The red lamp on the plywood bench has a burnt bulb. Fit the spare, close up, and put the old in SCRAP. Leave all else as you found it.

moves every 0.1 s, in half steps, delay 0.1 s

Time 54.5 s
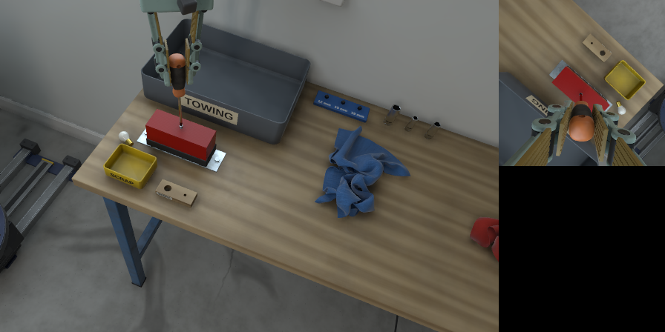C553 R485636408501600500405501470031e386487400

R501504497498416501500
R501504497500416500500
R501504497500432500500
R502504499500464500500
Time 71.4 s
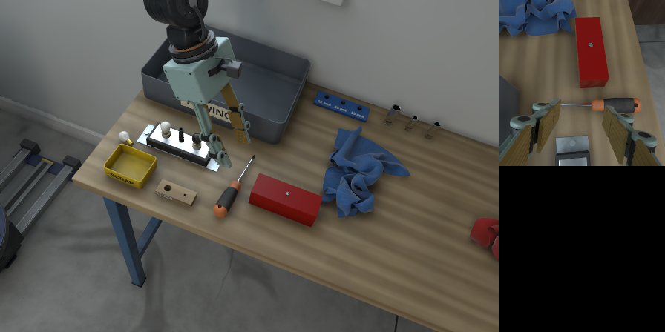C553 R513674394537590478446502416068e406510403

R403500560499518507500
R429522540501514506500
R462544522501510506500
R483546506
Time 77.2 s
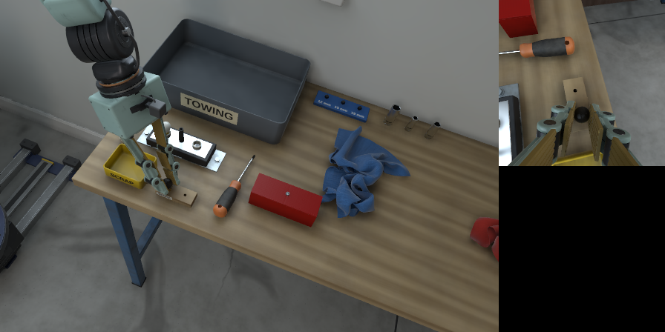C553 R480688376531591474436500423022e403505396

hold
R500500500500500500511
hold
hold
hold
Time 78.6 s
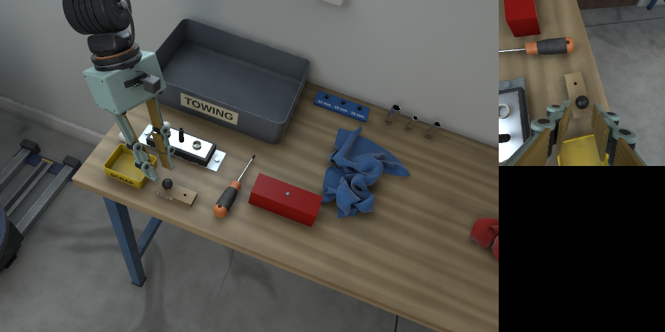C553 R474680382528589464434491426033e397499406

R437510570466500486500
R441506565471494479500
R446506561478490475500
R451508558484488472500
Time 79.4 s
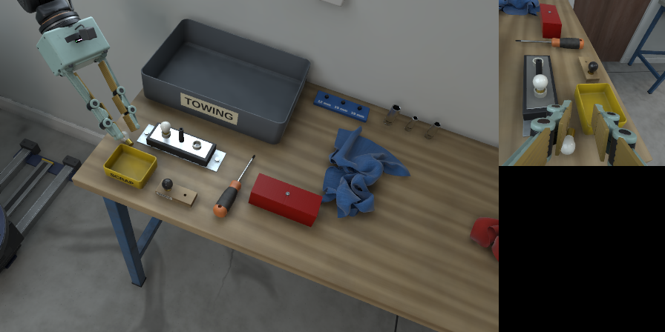C553 R451682408557562446437491423033e394512450

R479504524504490487500
R489504514503494492500
hold
R498502501
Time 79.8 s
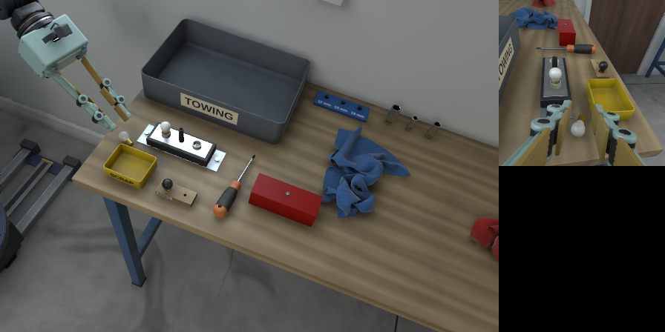C553 R446682414568556453443500418033e395517458

R500500500
hold
R502508499
R507530496500502500500
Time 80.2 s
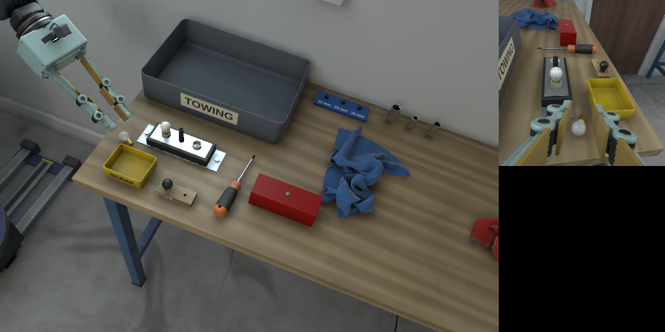C553 R446683414568556453443500418033e395518458

R511544495500504500500
R509540496
R504528496
R503522496
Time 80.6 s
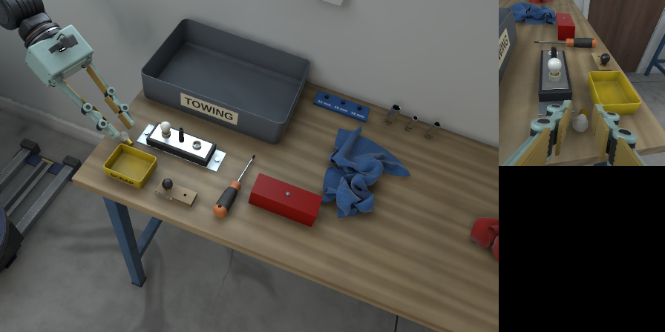C553 R447690413567556451442500419033e399525459

R504518498
R502510499
hold
R500500500
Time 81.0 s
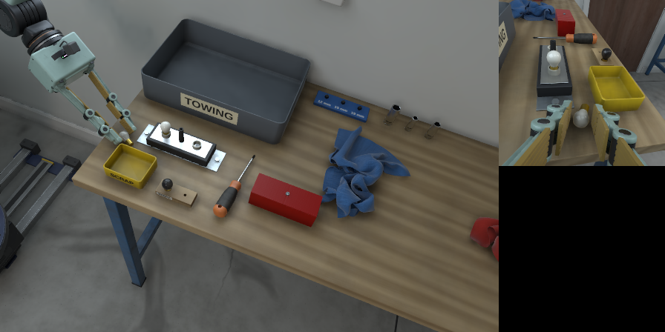C553 R448693413568556451442500419033e401529460

hold
hold
R500500500500500500483
hold
hold
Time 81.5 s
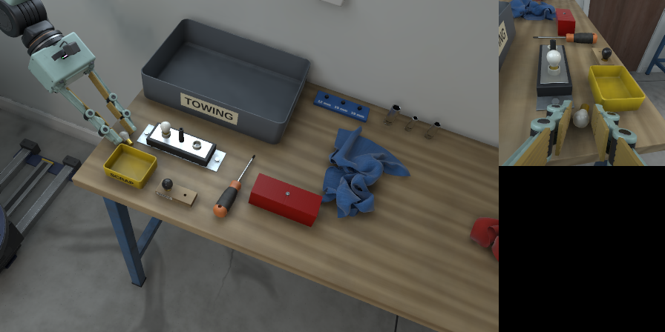C553 R448693413568556452442500419033e401529460

hold
hold
hold
hold
R498492501500500500490
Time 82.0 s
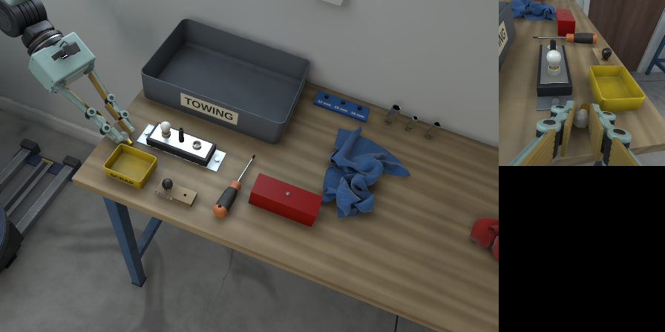C553 R448693413568556452442500419023e401529460

R496478502
R492448506505508497500
R489418510513520494500
R504414507523538488500
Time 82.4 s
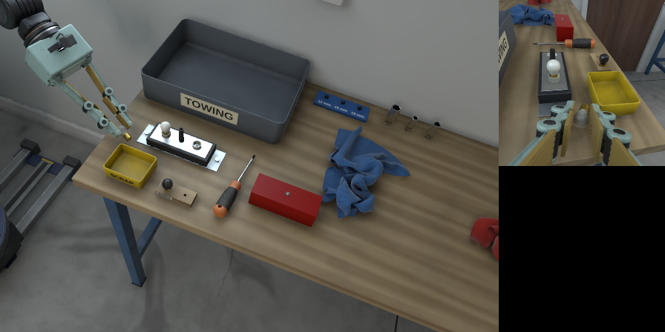C553 R447686414567556451439503421023e398523459

R526434498532554484500
R546462490538564478500
R553476489539566476500
R559482488541564470500
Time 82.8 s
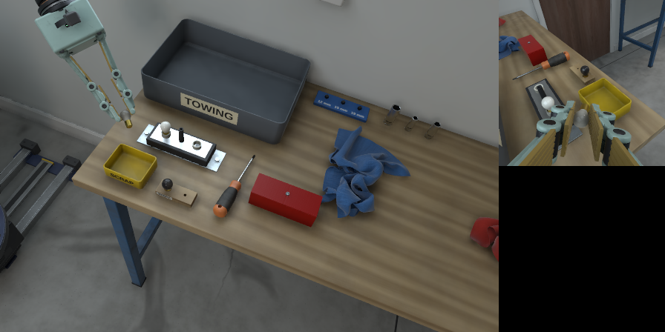C553 R452674413553561441416528453023e388507453

R558486486541562470500
R557486485543560469500
R558486486543560469500
R556486487544560467500
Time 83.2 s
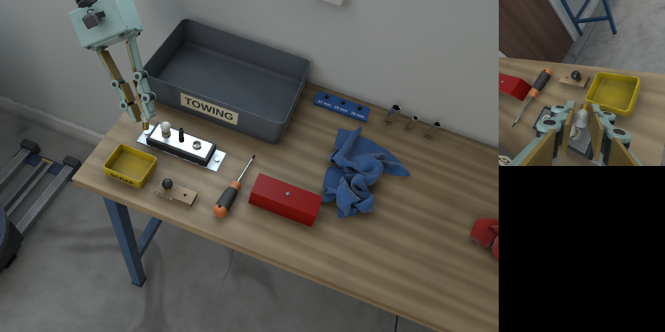C553 R465671411538570439415552507023e390504444

R555488488544560467500
R556488487544560467500
R557488489544560467500
R557488489544558467500
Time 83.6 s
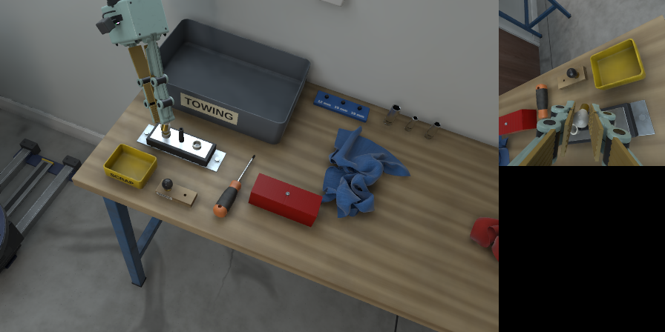C553 R476668408529580447444559558023e392501434

R555488488545558464500
R553492489545558464500
R551498490546556466500
R539516494540548469500
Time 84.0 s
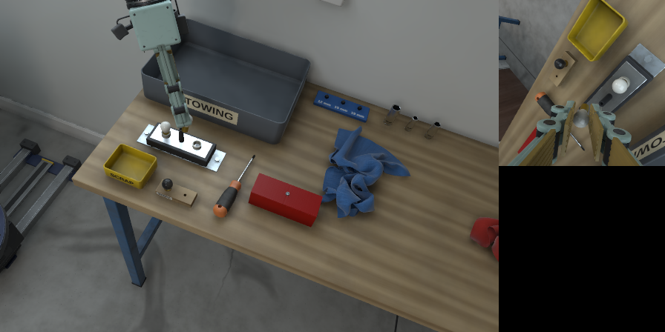C553 R486666407528587459484546587023e394499423

R524538495534540474500
R509548500524530481500
R502546499516520487500
R496532502510510493500
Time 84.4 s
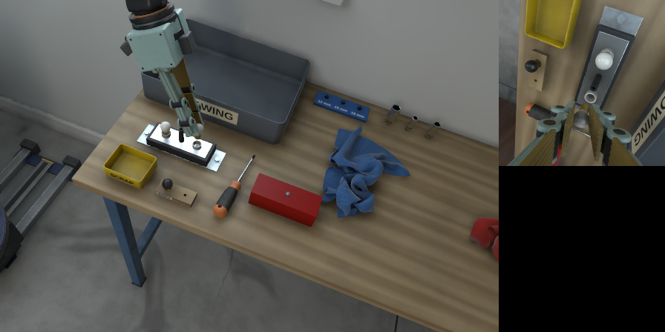C553 R493674406534590472522521595023e397501416

R497520499507506496500
R498508501
hold
hold
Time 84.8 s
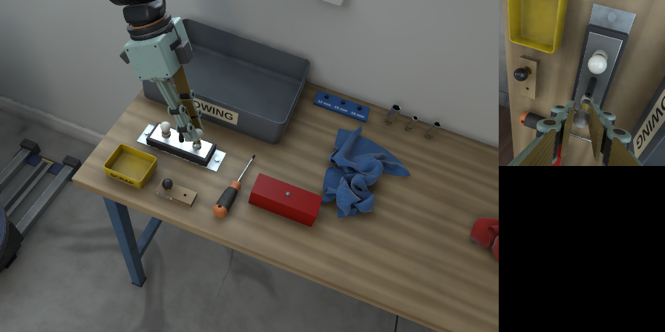C553 R493677406535590474527517595023e399503415

R500500500
R500502500
R500504500
R501508502
R501510502
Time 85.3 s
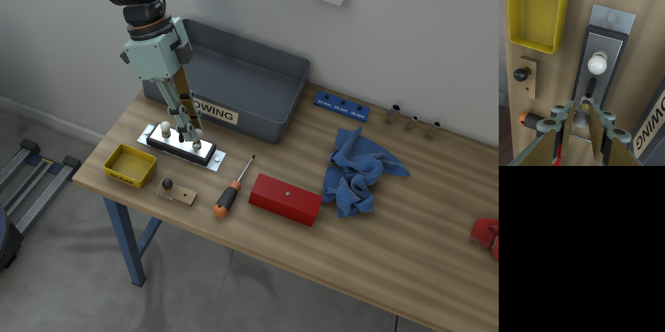C553 R492678406535590474526517595023e399503415

R500508500
R500504500
R500504500
R500506500
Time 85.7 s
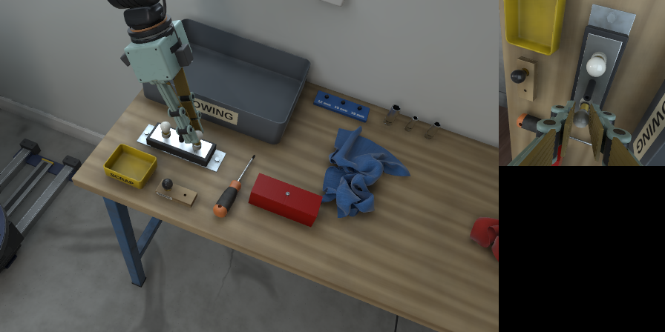C553 R492679406535590474526517595023e400504415

R500508500
R500510500
R500510500
R502512499
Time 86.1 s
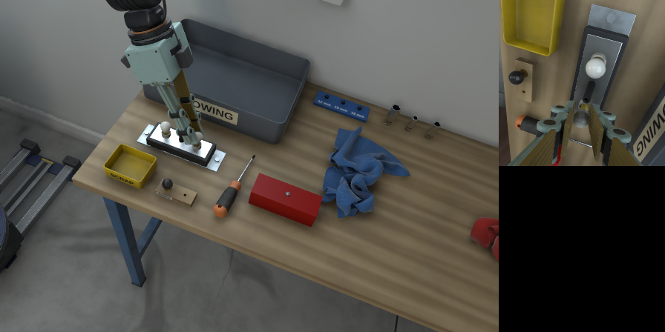C553 R492681406535590474526517595023e401505416

R502512499
R502514499501500502500
R504518498
R504522498502500504500
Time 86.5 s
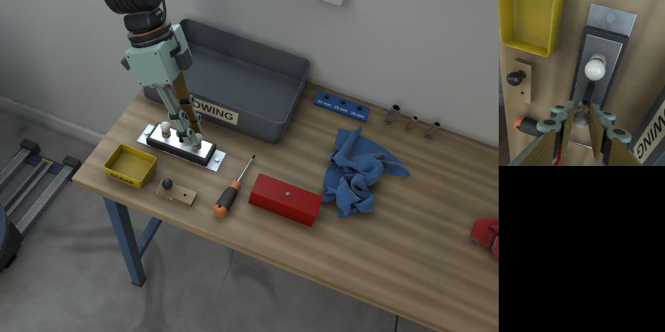C553 R492682406535590474526517595023e401506416

R503526496
R504528496502500504500
R504530496
hold
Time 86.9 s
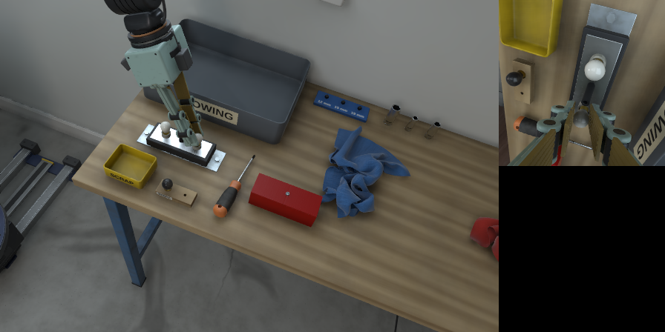C553 R493682406535590474526517595023e402506416

hold
R504522498
R502510499501500502500
R502508499
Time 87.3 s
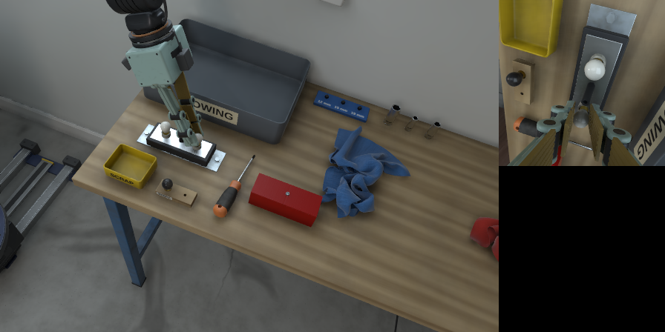C553 R493682406534590474527517595023e402506416

R502506499
hold
hold
R502504499499498498500
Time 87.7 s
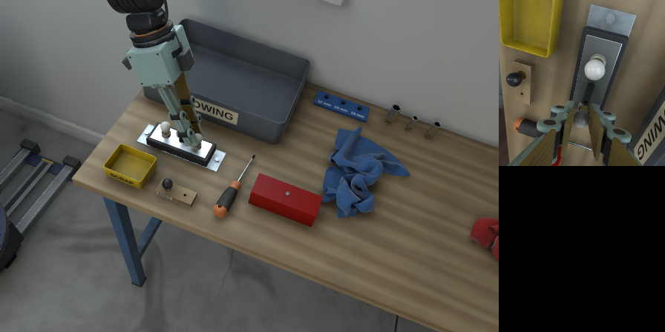C553 R492682406534590474527517595023e401506416

R502502499500500500500
R502500499
R502498499
hold
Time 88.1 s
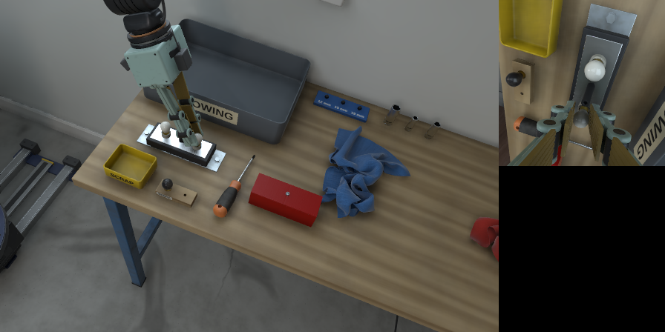C553 R492682406536590474527517595023e401506416

hold
hold
R502498499500500500540
R502498499500500500540
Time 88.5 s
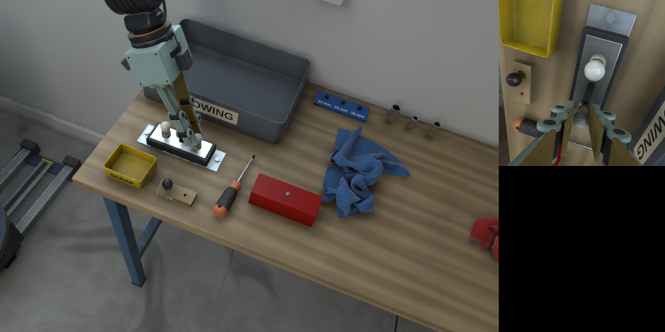C553 R492682406535590474527517595023e401506416

R500498500500500500540
R500500500500500500537
hold
hold
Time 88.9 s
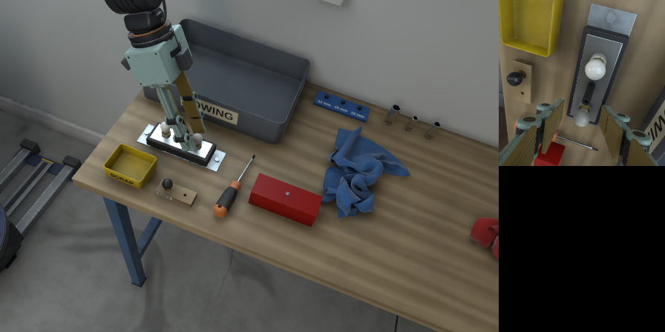C553 R493682406535590474527517595066e401506416

hold
hold
R499490503
R497472504
R502456499496492502500
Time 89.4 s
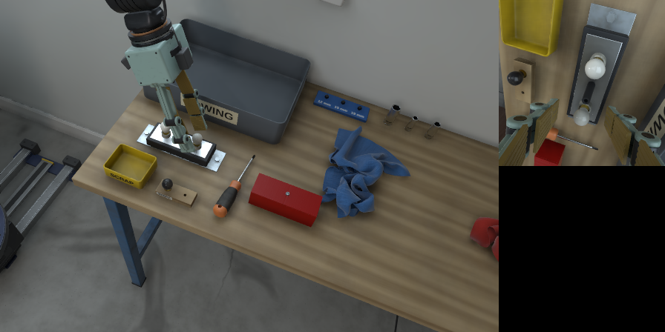C553 R493680406535590474527517595074e401505416

R510450493492480506500
R522462487488466511500
R530480480482456513500
R536496478480452514500
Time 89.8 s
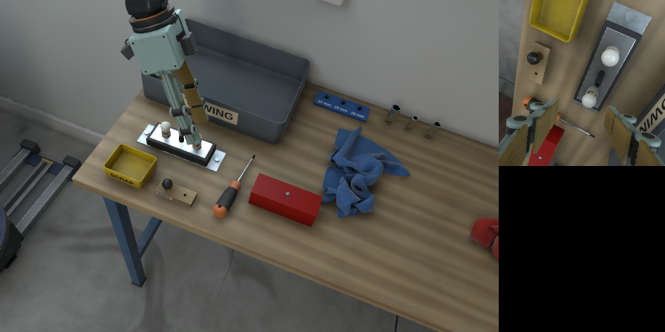C553 R495671404535590474508524597074e397500414

R537500477480450514500
R537500477480450514500
R539502476482448513500
R537500477481448512500
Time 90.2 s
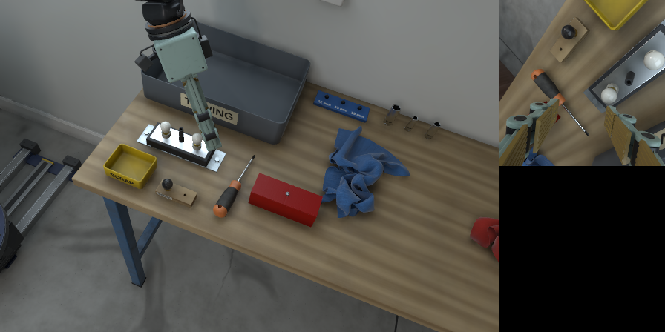C553 R502671400534590474476535590074e400503411

R537498475481450512500
R537498477481450512500
R537502477482448513500
R538500478481448512500
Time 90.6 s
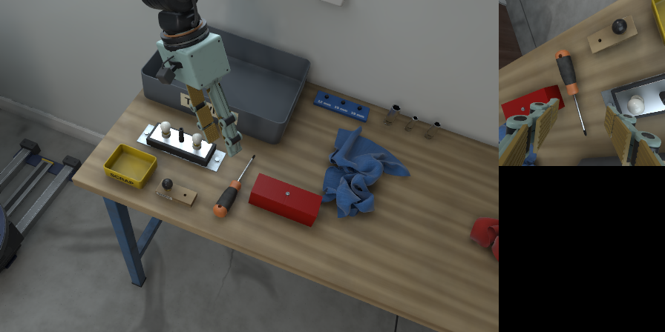C553 R510672395534591475441541570074e403506407

R538498478483448511500
R537500477483448511500
R537500475483448511500
R537502477483448511500
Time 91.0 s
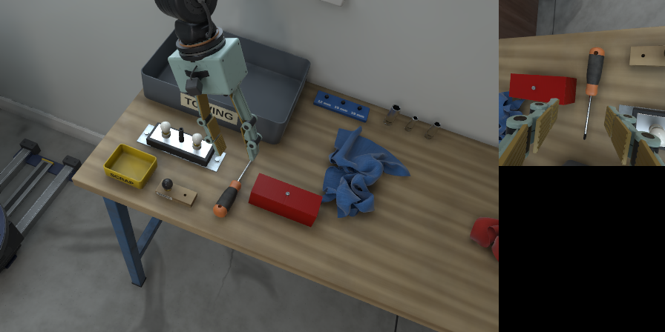C553 R519672390534591477414540532074e406510403

R537500477482448509500
R537498477482448509500
R536500478482448509500
R537500477482448509500
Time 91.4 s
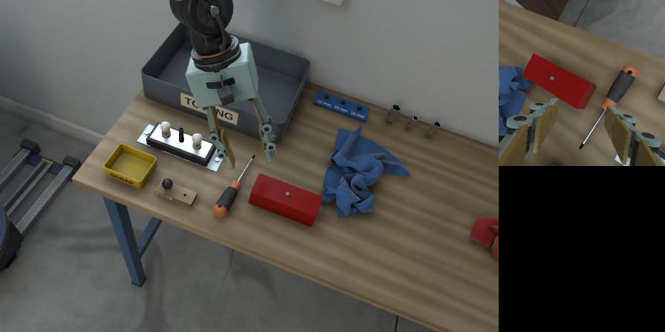C553 R527671385535591479406534493074e410514399

R537502477482448509500
R539498476481448507500
R539500476483446506500
R537500477483446506500
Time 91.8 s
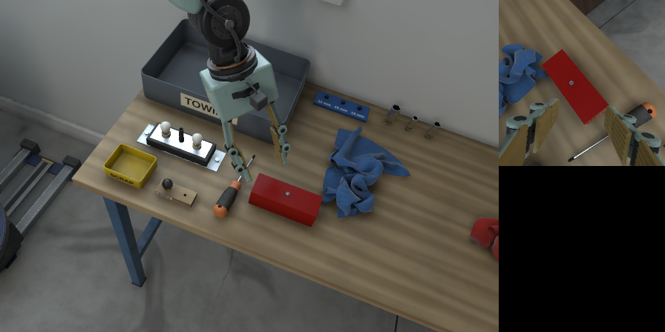C553 R534672380536591480414524454074e413519395

R537500477483446506500
R537498477483446506500
R537502477480448505500
R534500478482450505500
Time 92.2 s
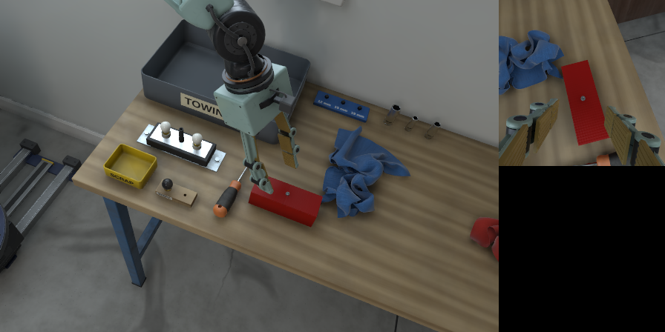C553 R541672376537591483435513426074e416523391

R531500482486456503500
R523498484489466501500
R513502491493478499500
R507500496495490498500
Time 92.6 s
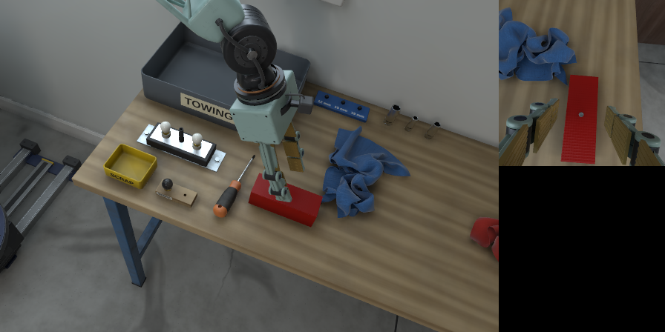C553 R548672372539591485463501407074e418527387

hold
R501500502500500500500
hold
hold
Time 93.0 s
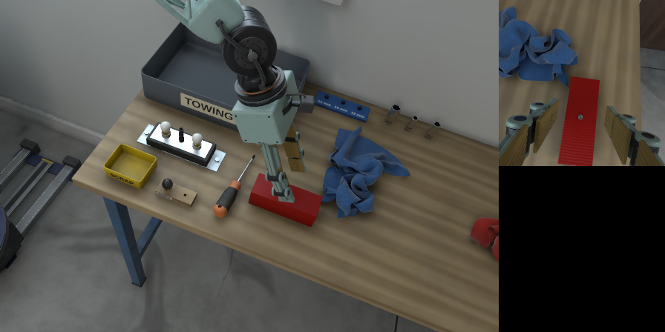C553 R549672372539591485466500406074e418528387

hold
R503530496
R506562495
R506580495
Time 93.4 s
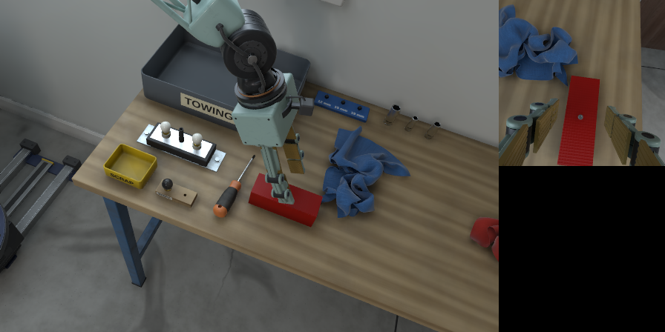C553 R549675371539591485465500406074e419529387

R502570499
R498556501
R498550501
R500526500
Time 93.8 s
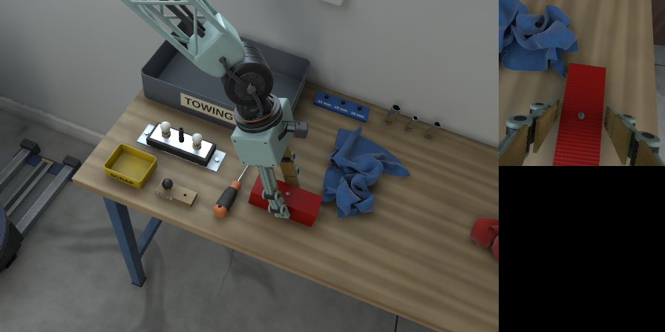C553 R549690371539591485465500406074e424538386

hold
hold
R500500500500500500480
hold
hold
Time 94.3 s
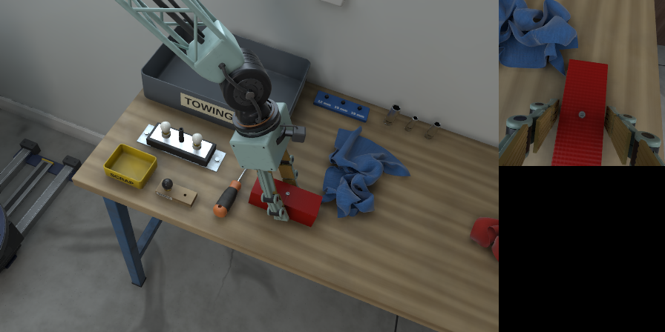C553 R549692371540591485465500406074e425540386

hold
hold
hold
R500498500
R500484500500500500496
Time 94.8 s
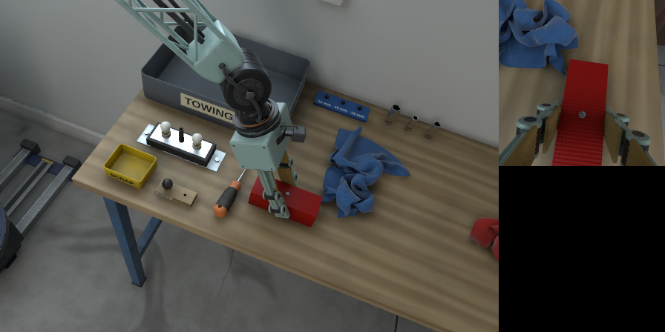C553 R549692371540591485465500406057e425540386

R498464501
R488436508
R474418515
R445414532
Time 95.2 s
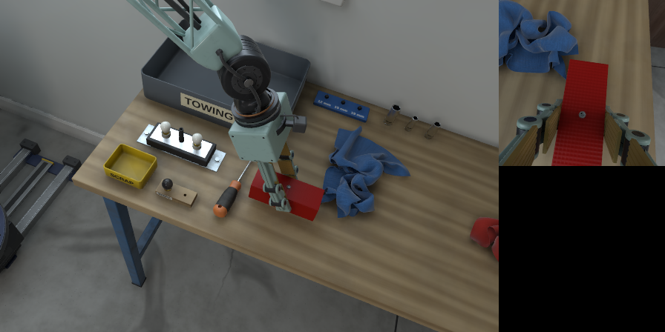C553 R548683372540590485466500406057e422535387

R421424547
R402444558
R392462561
R389484565
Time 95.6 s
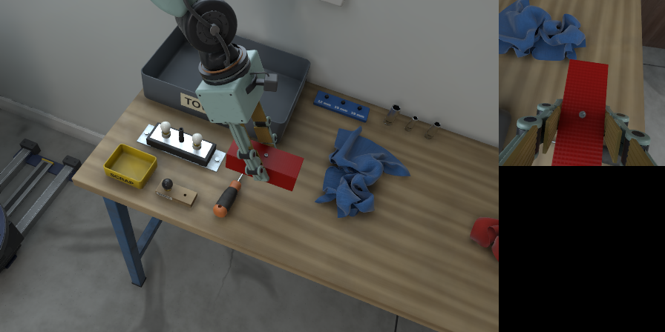C553 R534669380542590485466501406057e410515392

R387492564
R386500567
R383502566
R385504565
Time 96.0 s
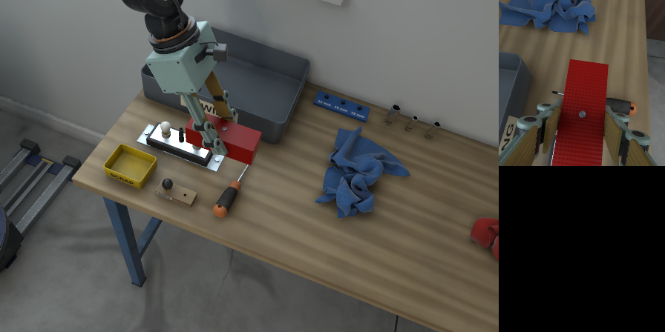C553 R508666396542590486466501406057e399501401

R392508561
R416528547
R442552531
R471568514
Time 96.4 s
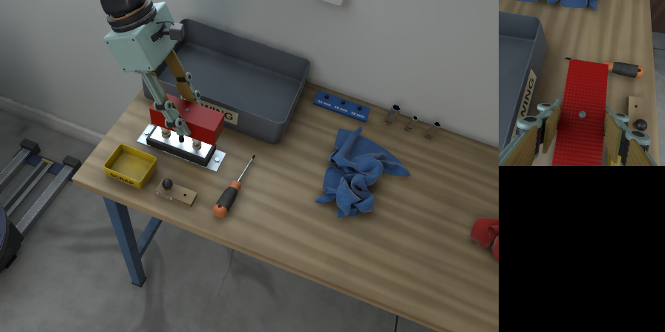C553 R488669407541590485466500406057e391493409

R487564505
R497546499
R499524498
R499506498
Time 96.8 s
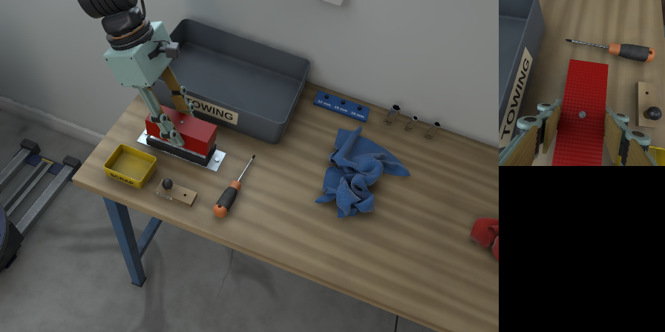C553 R486680408539591485465500406057e397499411

R500502500
hold
hold
R497500499
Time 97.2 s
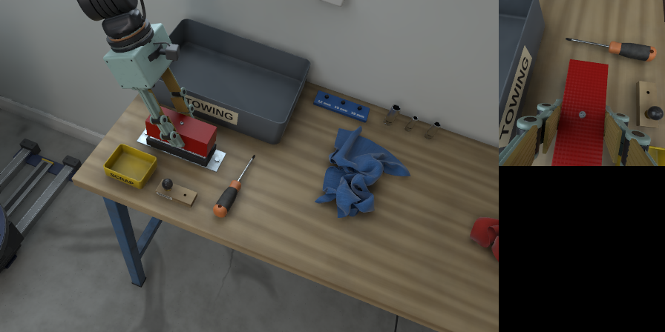C553 R486681408539591485465500406057e397500411

R496502500
hold
R498504501
R500506500
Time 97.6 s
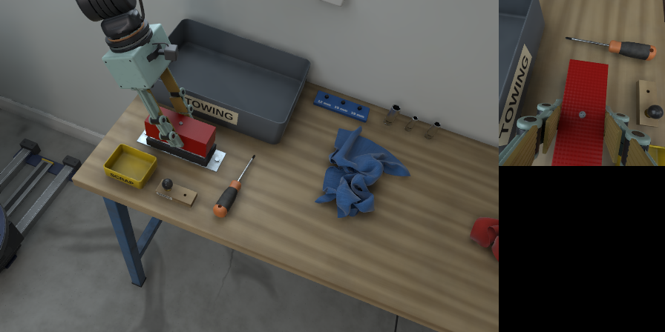C553 R485681408540591485465500406057e397500411

hold
R500504500
R500506500
R502508499
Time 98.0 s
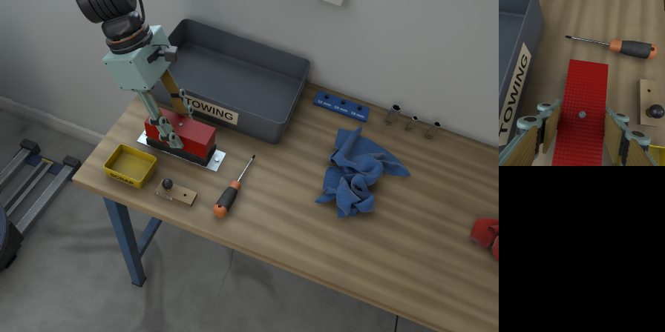C553 R485682408539591485465500406057e398501412

R502508499
R500508500
R501510502
hold
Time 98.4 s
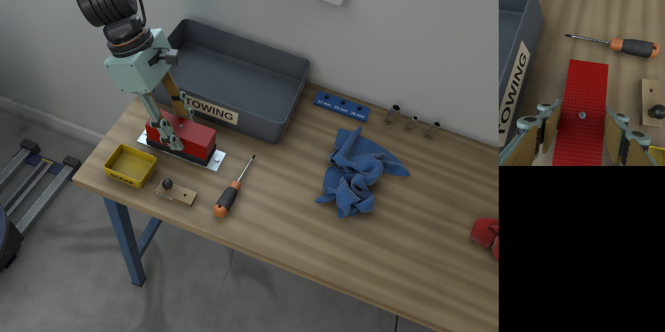C553 R486684408539591485465500406057e399502412

R500502500
hold
hold
hold
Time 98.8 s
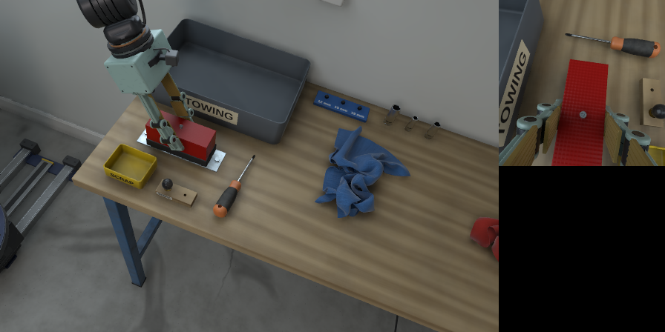C553 R486685408540591485465500406057e399503412

R500502500500500500513
hold
hold
hold
R500496500
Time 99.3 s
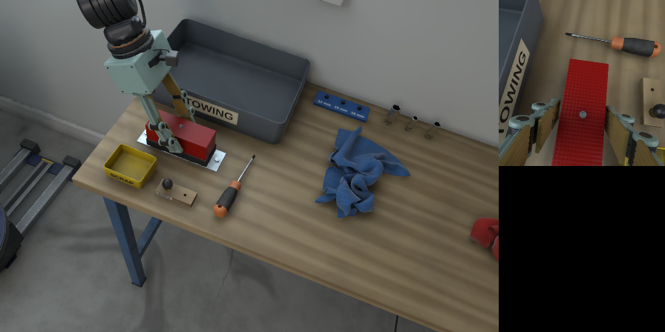C553 R486685408540591485465500406070e400503412

R500480500
R500462500500502500500
R502448495502512499500
R504444489504522498500
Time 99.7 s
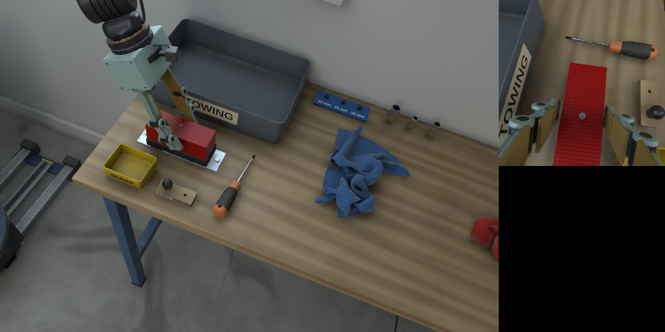C553 R486681408540591485465500406070e397500412

R504454482508542498500
R506472477512566496500
R512490470513582498500
R510498466513588498500
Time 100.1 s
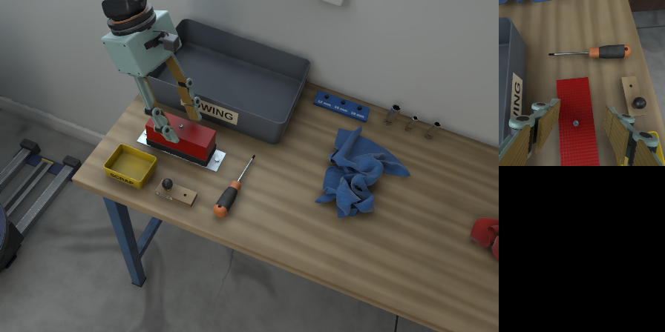C553 R486672405537591481445505417070e393495411

R510502466513590498500
R510504466512590496500
R512504465512590496500
R512502465513588498500
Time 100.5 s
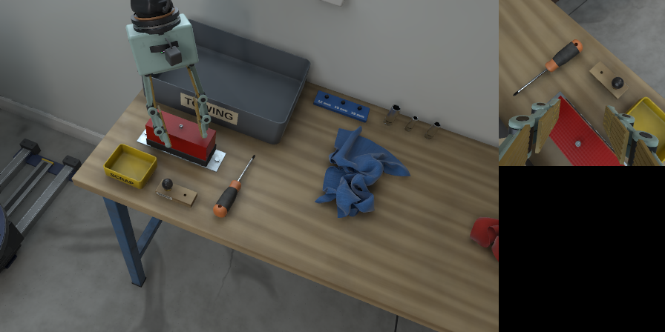C553 R489671398520593470404513475070e398501411

R512502465513588500500
R512502465513588500500
R512504465512588501500
R512504465513588503500
